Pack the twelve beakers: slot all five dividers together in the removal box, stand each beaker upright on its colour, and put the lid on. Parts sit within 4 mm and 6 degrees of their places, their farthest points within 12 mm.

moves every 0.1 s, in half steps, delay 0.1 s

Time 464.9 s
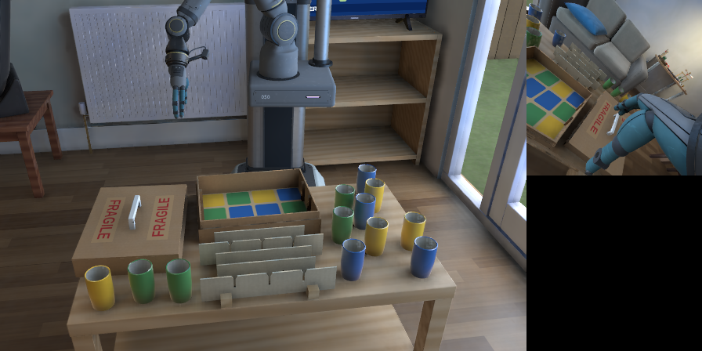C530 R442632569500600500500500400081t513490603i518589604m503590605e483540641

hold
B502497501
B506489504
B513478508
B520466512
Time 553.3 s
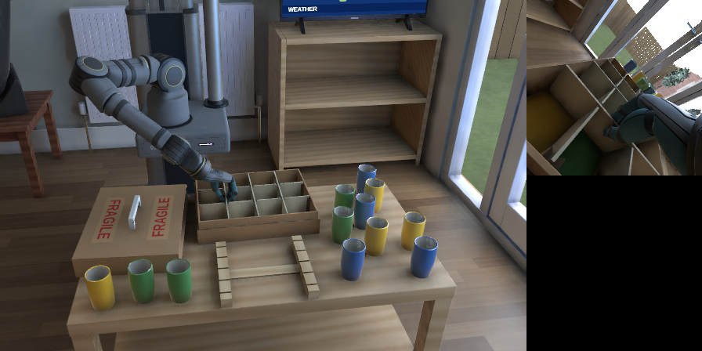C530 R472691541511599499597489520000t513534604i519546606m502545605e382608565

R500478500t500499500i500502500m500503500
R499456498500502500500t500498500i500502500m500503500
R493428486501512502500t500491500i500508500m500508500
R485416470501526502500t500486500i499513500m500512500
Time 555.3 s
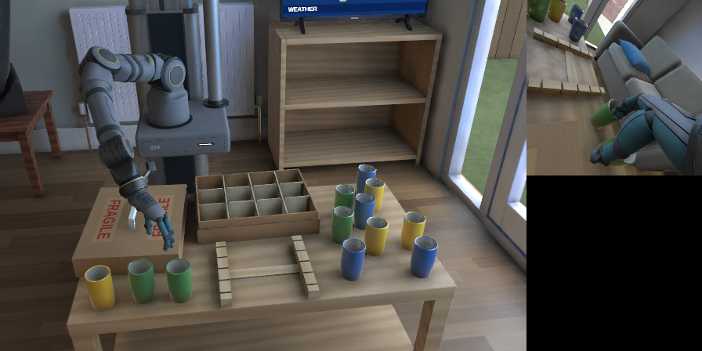C530 R437675472502600499568498427065t513500605i518578606m504578605e391601560

R462508421500534504500
R472514440499524503500
R482512464
R492508484
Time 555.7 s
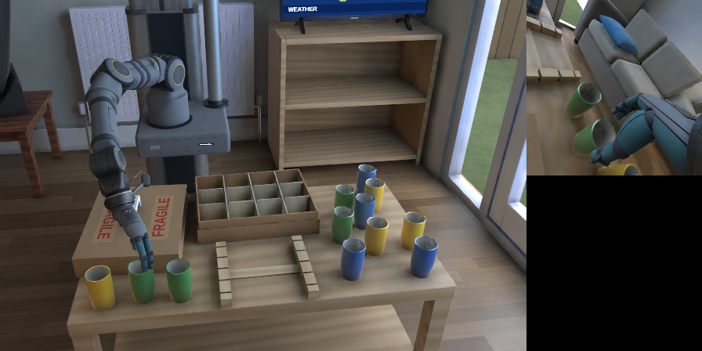C530 R431676459500600500553500415065t513500605i518578606m504578605e400607554

hold
hold
R500500500
hold
R500510500
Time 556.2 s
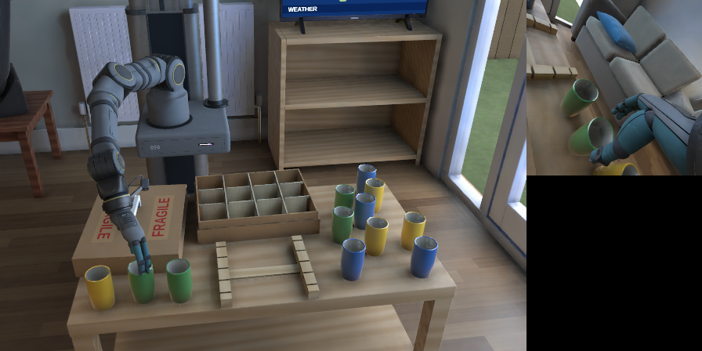C530 R430677458500600500552500415065t513500605i518578606m504578605e402609553

R500528500
R501542502t500504500i500497500m500495500
R501546502
R500534500m500495500
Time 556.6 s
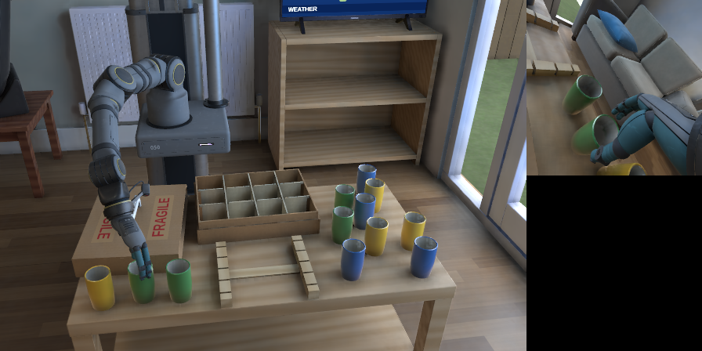C530 R430682458500600500552500415062t513502605i518577606m504576605e402611553

R500520500t500504500i500497500m500495500
Rt500504500m500495500
Ri500497500m500495500
Rt500504500i500497500m500495500
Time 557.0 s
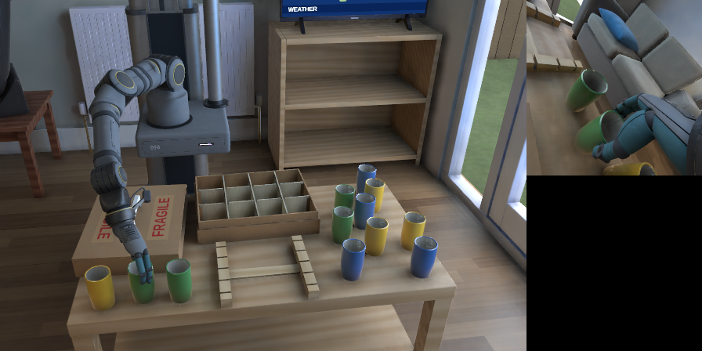C530 R430685458500600500552500415053t513506605i518574606m504570605e402614552

Ri500497500m500498500
Rt500499500i500497500m500500499
Ri500496500
hold
Ri500496500
Rt500503500i500499500
Rt500510499i500496499m500497500
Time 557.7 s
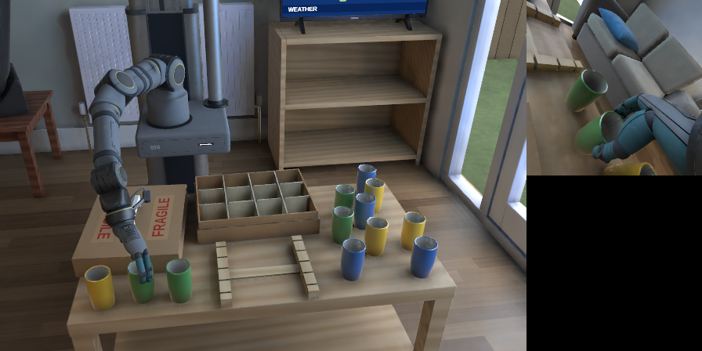C530 R430685458500600500552500415049t513506605i518568606m504568605e402614552

R498498501t501517499i500492499m500495500
R498488501t501517499i500491499
R498476501500502500500t501517498i499488498m500493499
R501452502500508500500m500492499
R505432509500516500500
R514414531500522500500t500517498
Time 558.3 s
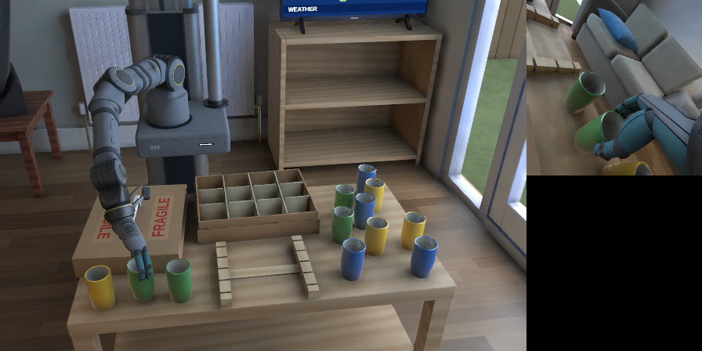C530 R430682458500600500551500414047t513508605i518567605m503567605e402611553

R524412555500528500500
R528428573500532500500
R530448577501536502500
R532468580503540501500
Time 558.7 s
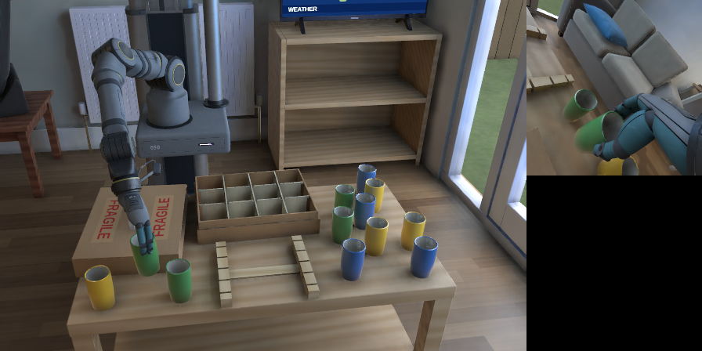C530 R433669465500600500538500407046t513508605i517567605m503567605e403592559

R534476586502544499500
R537482596500546500500
R540484605500546500500
R544488614500546500500
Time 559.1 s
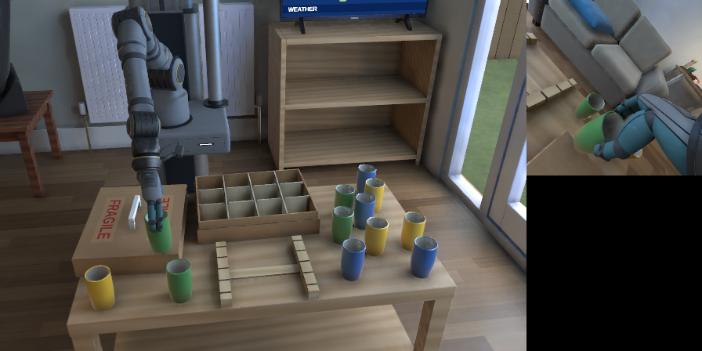C530 R439664480499600500515500401046t513508605i517567605m503567605e417574569

R549492619502546499500e611450592
R551494622500546500500e594462593
R552496624500544500500e569470593
R550500625500544500500e544476587
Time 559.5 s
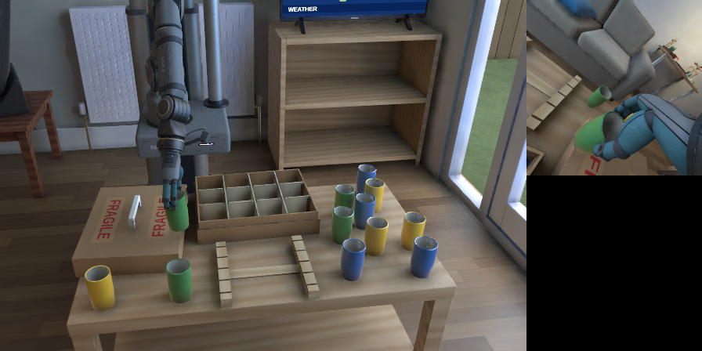C530 R447663499500600500488500401046t513508605i517567605m503567605e436564584

R549502623501544502500e522480574
R547502615501546502500
R543502606501544502500
R538504593501542502500
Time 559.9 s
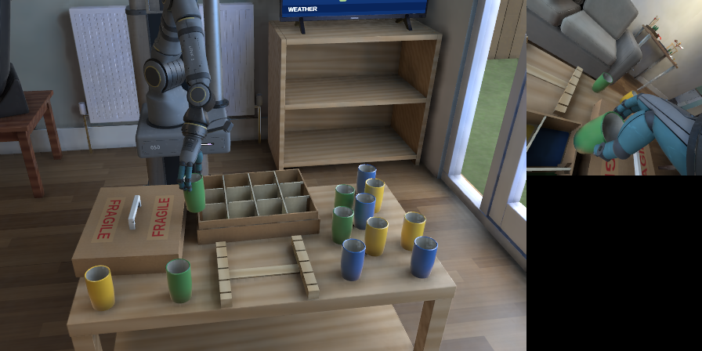C530 R454663517501600500466500406046t513508605i517567605m503567605e442560597

R533506584501536502500
R529510571501526502500
R523512558501516502500
R514510537
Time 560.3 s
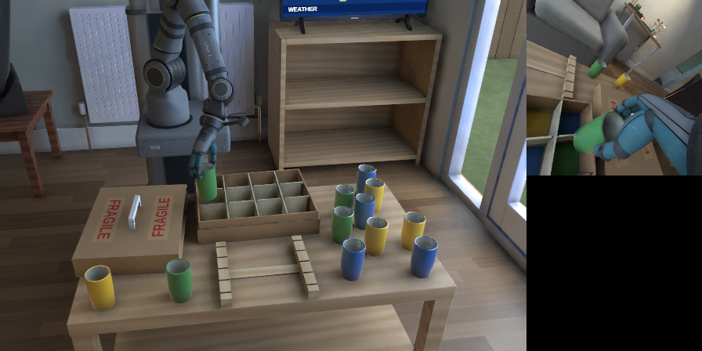C530 R461664535501600499444500417046t513508605i517567605m503567605e442559602

hold
hold
hold
hold
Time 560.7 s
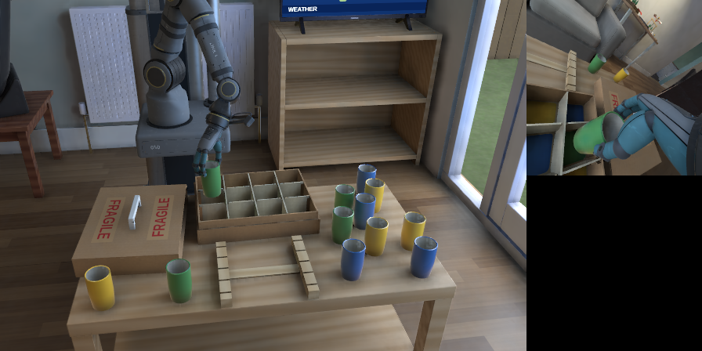C530 R462665540500600500441500419046t513508605i517567605m503567605e443559603

R499512498504500504500
R500526496508500507500
R500554496
R498572496504500504500
R499578498
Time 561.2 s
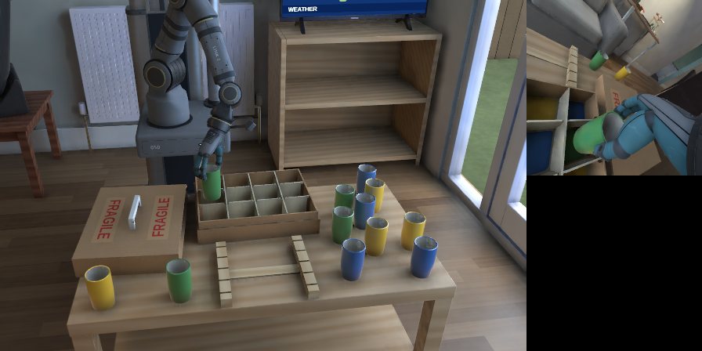C530 R462669539497600503441500419046t513508605i517567605m503567605e447561601

R500570500
R500552500
R498538501t500513499i500492500m500495499
R497522499t500504500i500497500m500498500
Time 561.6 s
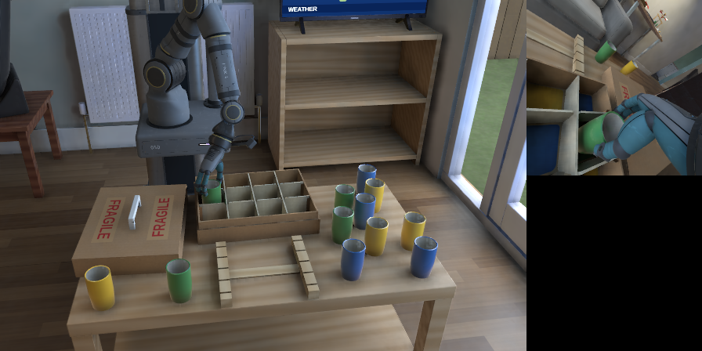C530 R462680539496600503441500419046t513508605i517567605m503567605e458568597

Rt500499500i500501500m500501500
Rt500499500m500501500
R500502500t500499500i500502500m500502500
Rt500498500i500502500m500503500
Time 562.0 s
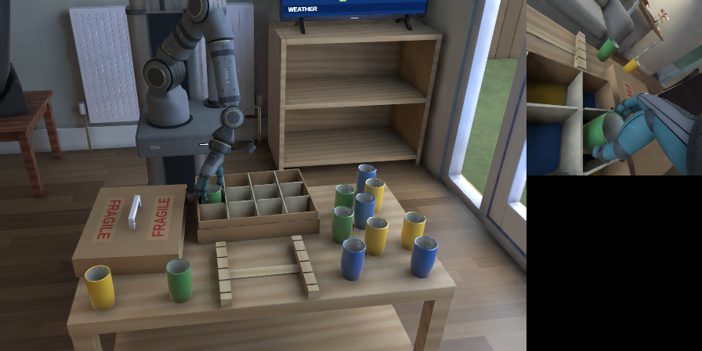C530 R462684539496600503441500419050t513506605i518569605m503568605e460570597

Rt500495500i500507500m500507500
Rt500493500i500509500m500509500
Rt500496500
hold
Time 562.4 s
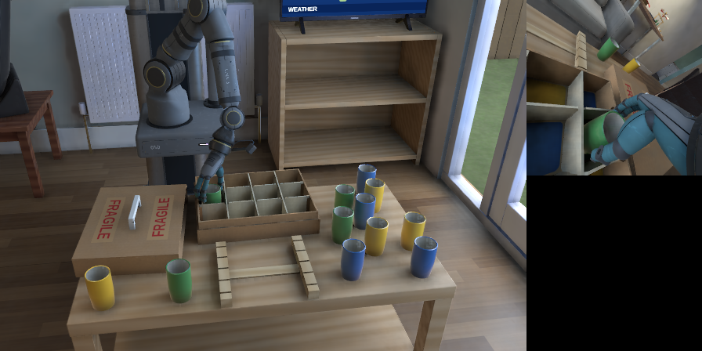C530 R462684539496600503441500419063t513500605i518576605m503576605e460570597

R499492498
R499472498
R495448494500498500500
R483422475500494500500
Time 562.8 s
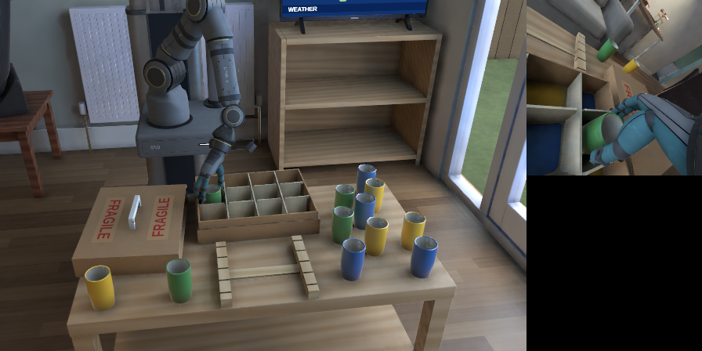C530 R462682539496600503441500419066t513500605i518578605m503578605e459569597

R466412450499492498500
R446424420499488498500
R432448397499484498500
R426472385499484498500
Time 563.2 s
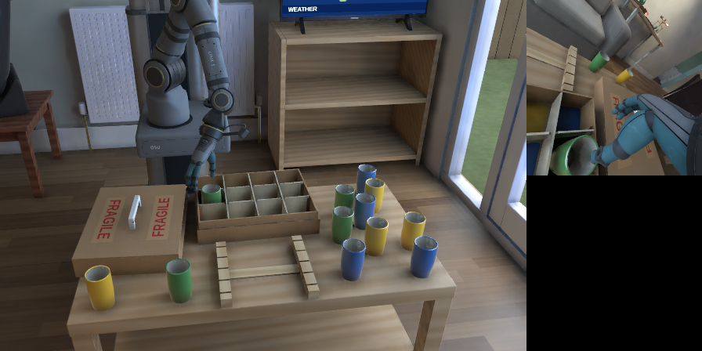C530 R457669530497600503446501416066t513500605i518578605m503578605e448562598

R423486380499484498500
R422494381499486498500
R421498379497486499500
R421498379497486499500
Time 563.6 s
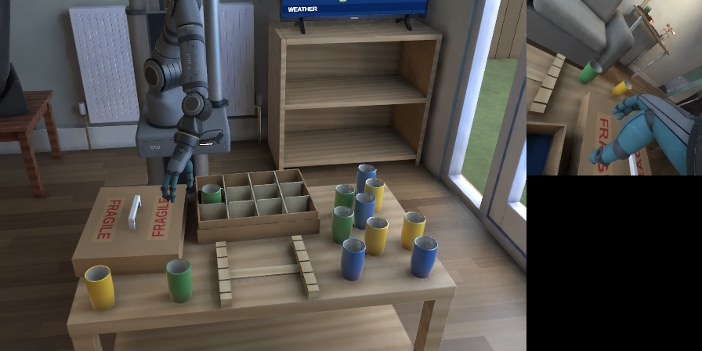C530 R444666510497600503453501412066t513500605i518578605m503578605e445564590

R422500378497486499500
R422500378499486498500
R422500378498486496500
R423500380498488496500
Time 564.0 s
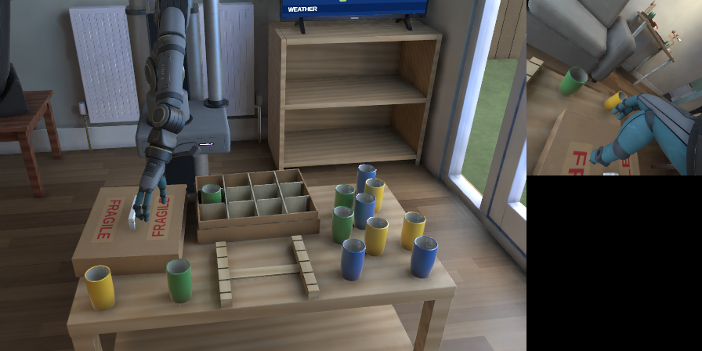C530 R432666490497600502461501408066t513500605i518578605m503578605e439569577

R423500380496486497500
R423504380497486499500
R425510379496486497500
R428526384498486496500
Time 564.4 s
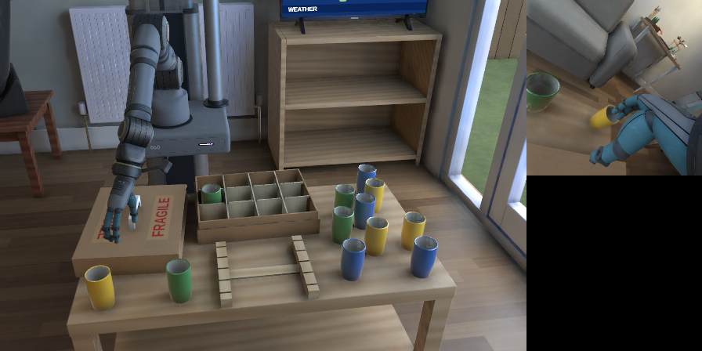C530 R420666472498600501467501406066t513500605i518578605m503578605e426578564

R435542398498486496500
R453556430498488496500
R473558460
R491542482
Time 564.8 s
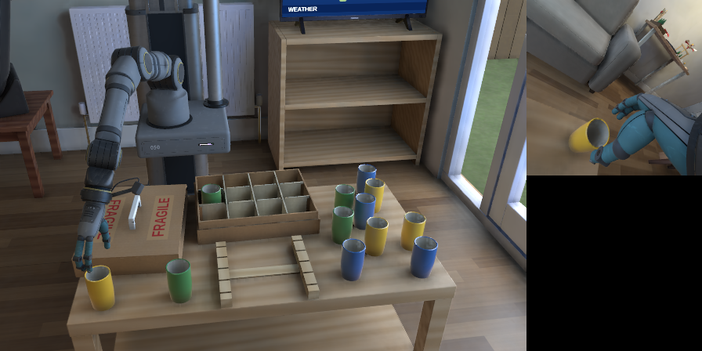C530 R409673454500600501475501403066t513500605i518578605m503578605e415597554

hold
hold
hold
hold
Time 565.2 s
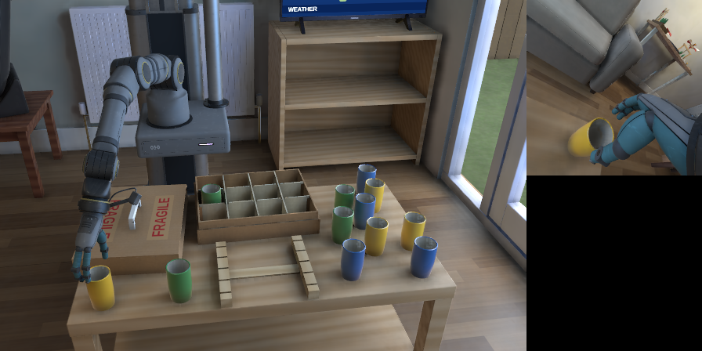C530 R408677452500600500476500403066t513500605i518578605m503578605e414603552

hold
hold
R501498502
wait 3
R500518500
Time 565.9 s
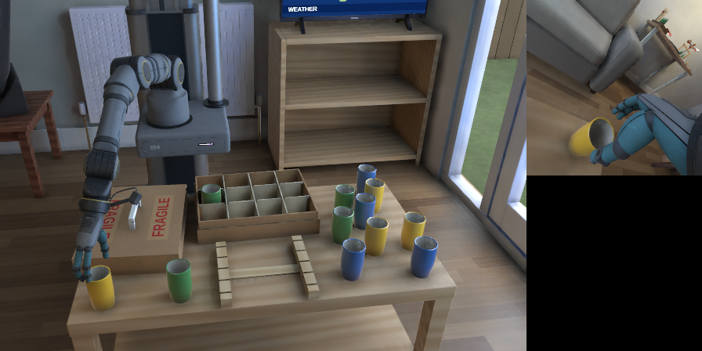C530 R408677452500600500476500403066t513500605i518578605m503578605e414602552

R501538502t500503500i500497500m500497500
R501548502t500505500i500495500m500495500
R501544502500498500500i500495500
R500528500t500505500i500495500m500495500
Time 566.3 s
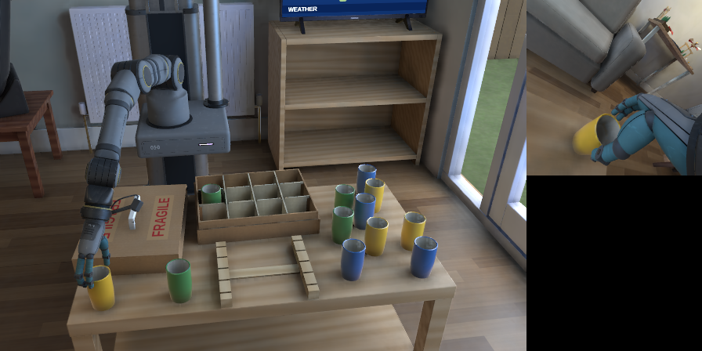C530 R408682453500600500476500403061t513502605i518576605m503576605e414605551

R500514500t500504500i500495500m500495500
Rt500504500i500495500m500495500
Rt500504500i500495500m500495500
Rt500499500i500495500m500498500
Rt500504500i500498500
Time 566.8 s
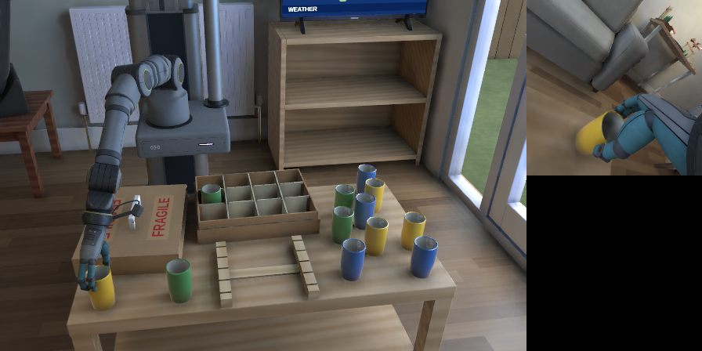C530 R408685453500600500477500403050t513507605i518569605m503569605e414607551

Rt500511499i500495499m500498499
Rt501519498i500492499m500496499
Ri500491499m501495499
Rt501518498i499488499m501493499
Rm501492499
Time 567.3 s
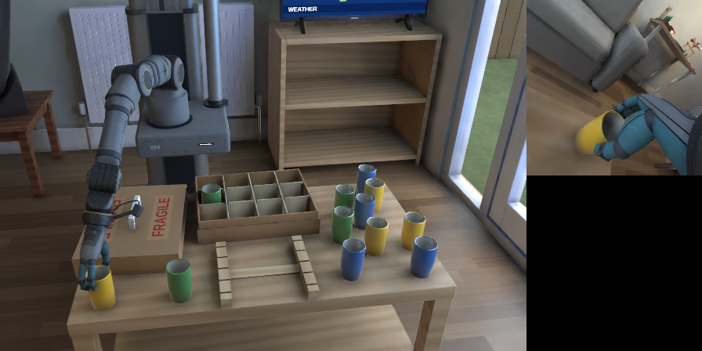C530 R408685453500600500477500403047t513509604i518568605m503569605e414607551

hold
R500492500m500493499
R500482500
R502460504500496500500
R506434508500488500500
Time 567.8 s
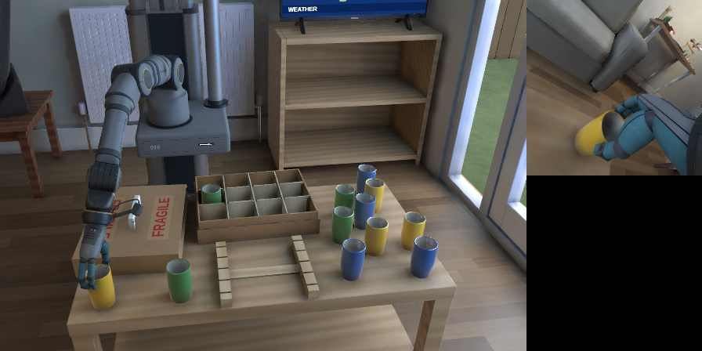C530 R408684453500600500477500403047t513508604i517568605m503568605e414607551

R522414520500482500500
R541408537500476500500
R562420556500470500500
R572440567500462500500
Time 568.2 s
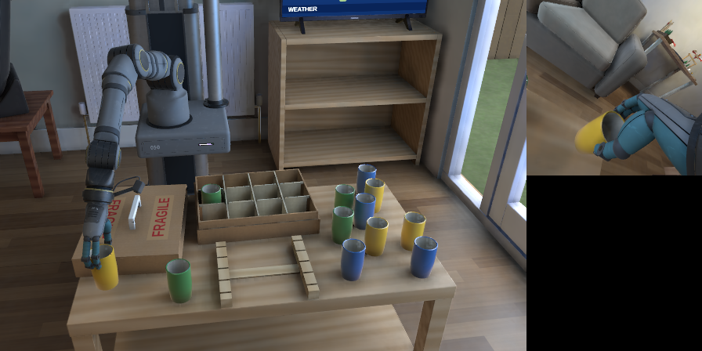C530 R413671456500600500487500401047t513508604i517568605m503568605e412596554

R581460576502456499500
R589472583502452499500
R599482589502452499500
R605488593500454500500
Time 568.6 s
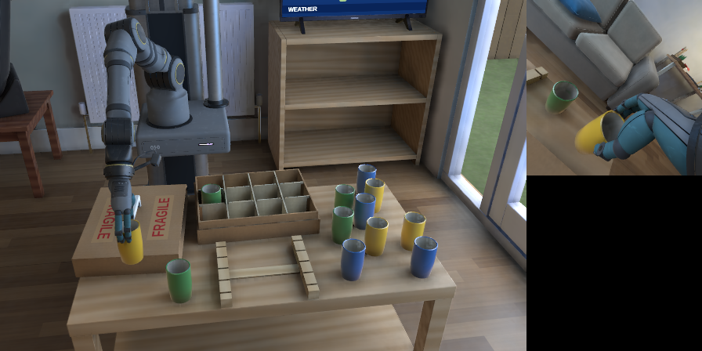C530 R426664469500600500512500401047t513508604i517568605m503568605e410582563

R607494596500456500500
R608498598502458499500
R608500598502460499500
R608500598502460499500
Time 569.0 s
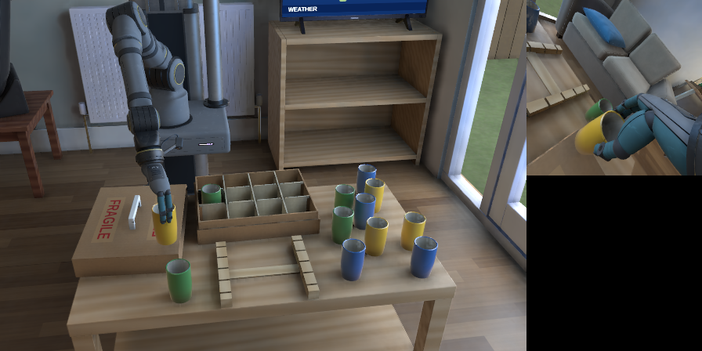C530 R441663483500600499534499406047t513508604i517568605m503568605e411574570

R610500597502460499500
R607500596502460499500
R607500596502458499500
R604500595502456499500
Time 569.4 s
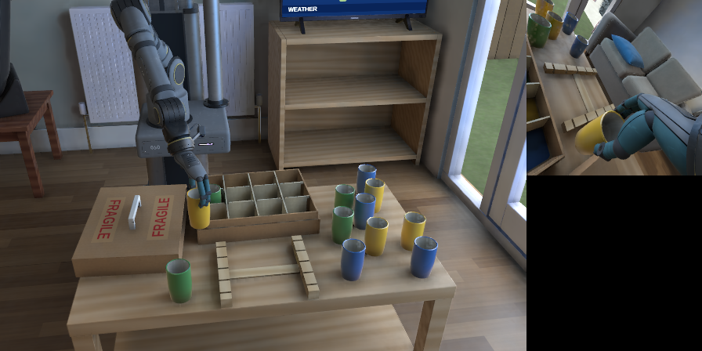C530 R462663502500600500557500418047t513508604i517568605m503568605e413569575

R600502591500456500500e501498502
R591504582500458500500e499504494
R577508569500464500500e504506491
R563512558502476499500
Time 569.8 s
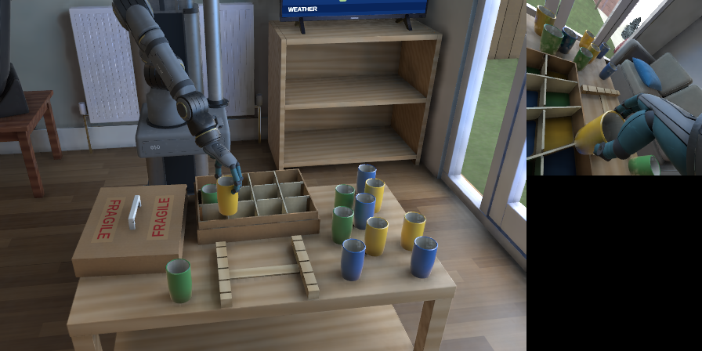C530 R478663517499600499575500434047t513508604i517568605m503568605e414568577

R545512540502486499500
R525508523
hold
hold
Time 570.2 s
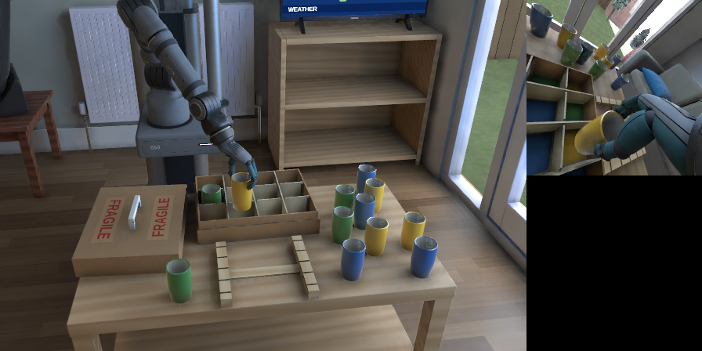C530 R485665524500600500581500441047t513508604i517568605m503568605e417568576

hold
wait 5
R499514498
R499532498
R500558500498500501500
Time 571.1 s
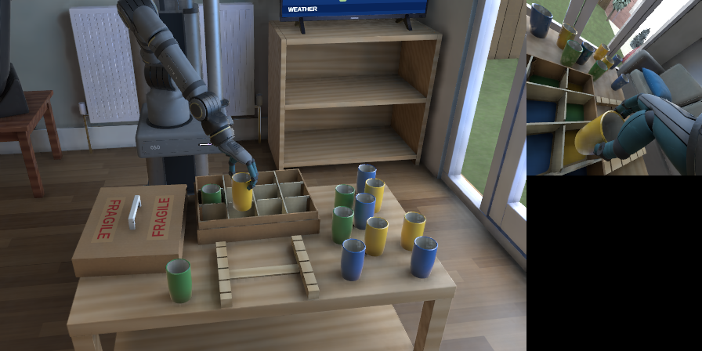C530 R485666523500600500581500441047t513508604i517568605m503568605e417568576

R500576500
R500576500
R500566500
R498548501
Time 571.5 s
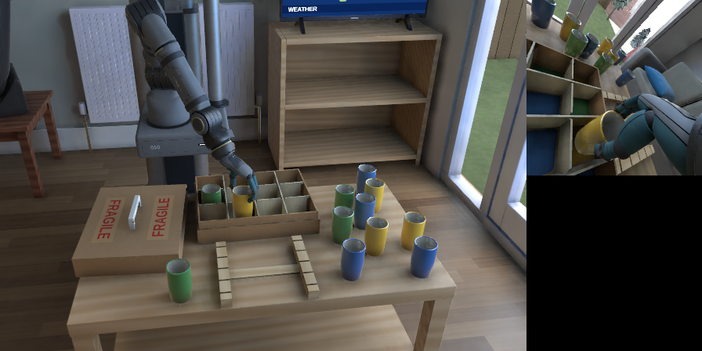C530 R486677523499600500581500441047t513508604i517568605m503568605e424571571

R498534501t500514499i500491499m500495499
R497520499t500505500i500497500m500498500
R499510498t500499500i500501500m500501500
Rt500499500i500502500m500502500
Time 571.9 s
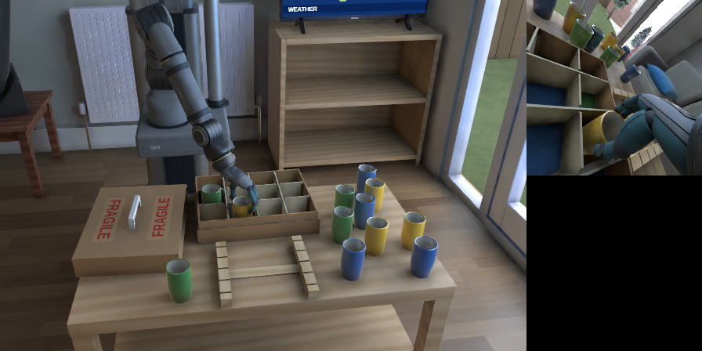C530 R486684523499600499581500441047t513508605i518568605m503568605e428574568

Rt500499500i500502500m500502500
Rt500498500i500503500m500503500
Rt500495500i500506500m500506500
Rt500493500i500508500m500508500
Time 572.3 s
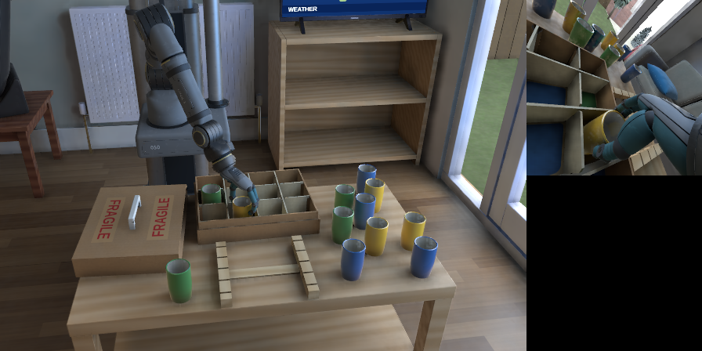C530 R486685523499600499581500441052t513506604i518570605m503570605e429575568

Rt500495500
Rt500498500
R500494500m501501500
R500474500
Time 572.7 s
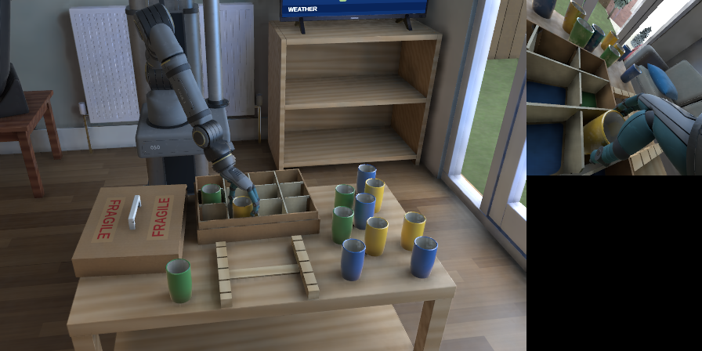C530 R486685523499600499581500441065t513500605i518578606m503578605e429575568

R498450496500502500500
R490416485500508500500
R480400465500516500500
R464408433500522500500
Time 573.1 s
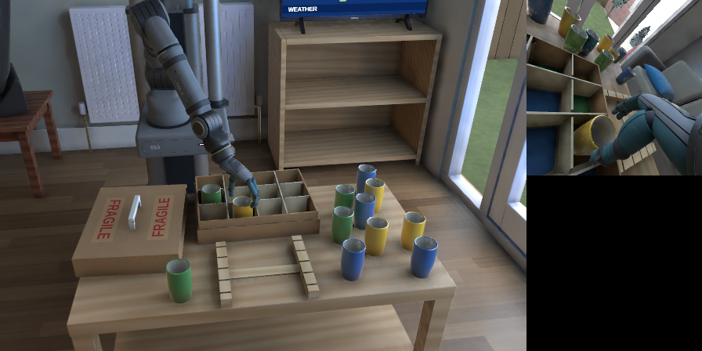C530 R485676522499600499579500439065t513500605i518578605m504578605e425572571

R449432405500528500500
R437460384502528499500
R433478377502528499500
R431490373499524498500
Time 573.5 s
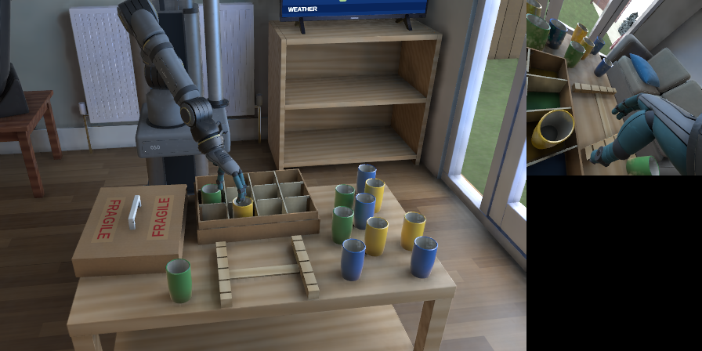C530 R477665507499600500569500428065t513500605i518578605m504578605e418570573

R431496373499524498500
R431498373500522500500
R431500373500524500500
R432504375498524501500
